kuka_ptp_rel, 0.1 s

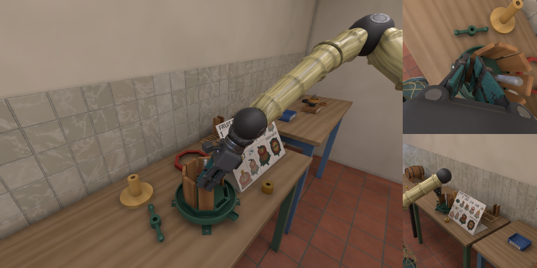R joints 125 22 60 119 89 39 46, 646 128 177, 31 40 -86, 79 -61 1, 11. Torso joints 564. Base. Camera 301 409 575, 71 -54 -45, -62 -78 -2

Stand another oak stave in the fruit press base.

PTP_REL {A1 -0.14, A2 -0.08, A3 -0.12, A4 0.00, A5 -0.31, A6 -0.10, A7 0.20}
GRIP(0.0)
